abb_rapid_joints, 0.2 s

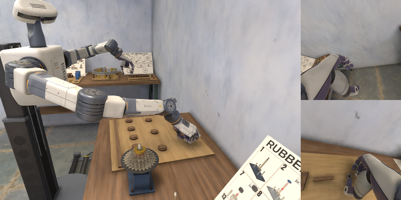R joints 76 30 -92 57 56 -47 68, 765 -238 22, 7 20 -98, 93 -37 -1, 15, tips 17 26 106, 17 69 108, 6 43 74, -10 40 66, -21 39 60. L joints 93 79 -79 129 63 -93 77, 466 361 237, 1 -1 -100, -86 -50 -1, 55, tips 15 -12 124, 24 -82 125, 7 -82 125, -10 -40 66, -21 -39 59. Torso joints 680. Base. Camera 513 -963 526, 9 93 -36, 100 -9 0
T_ROB_R: MoveAbsJ [76.5,30.1,-92.3,57.2,56.3,-46.5,68.3], vmax, fine, tool0;
T_ROB_R: g_MoveTo 15.3;
T_ROB_R: Set_thumb [17.3,25.9,106.1];
T_ROB_R: Set_index [17.0,68.8,107.6];
T_ROB_R: Set_middle [6.4,43.5,74.1];
T_ROB_R: Set_ring [-10.0,39.9,65.7];
T_ROB_R: Set_little [-21.0,39.0,59.7];
T_ROB_L: MoveAbsJ [92.8,79.0,-78.6,129.1,62.7,-92.5,77.0], vmax, fine, tool0;
T_ROB_L: g_MoveTo 55.0;
T_ROB_L: Set_thumb [15.0,-11.8,124.2];
T_ROB_L: Set_index [23.8,-81.9,125.4];
T_ROB_L: Set_middle [6.6,-81.7,125.5];
T_ROB_L: Set_ring [-9.8,-40.0,66.0];
T_ROB_L: Set_little [-21.1,-39.3,59.2];
Set_torso [680.3];
Set_base [0.0,0.0,0.0];

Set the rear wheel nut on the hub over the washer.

T_ROB_R: MoveAbsJ [74.9,29.6,-92.3,56.1,54.7,-44.8,69.3], vmax, fine, tool0;
T_ROB_R: g_MoveTo 15.5;
T_ROB_R: Set_thumb [17.0,26.0,106.0];
T_ROB_R: Set_index [17.3,68.2,107.6];
T_ROB_R: Set_middle [6.4,43.5,73.8];
T_ROB_R: Set_little [-21.0,39.1,59.0];
T_ROB_L: MoveAbsJ [92.8,79.1,-78.6,129.2,62.7,-92.5,77.1], vmax, fine, tool0;
T_ROB_L: g_MoveTo 55.7;
T_ROB_L: Set_thumb [15.1,-11.8,124.2];
T_ROB_L: Set_index [23.7,-82.1,125.4];
T_ROB_L: Set_middle [6.6,-81.9,125.5];
T_ROB_L: Set_ring [-9.9,-40.2,65.6];
T_ROB_L: Set_little [-21.3,-39.8,58.8];
Set_base [0.0,0.2,0.0];
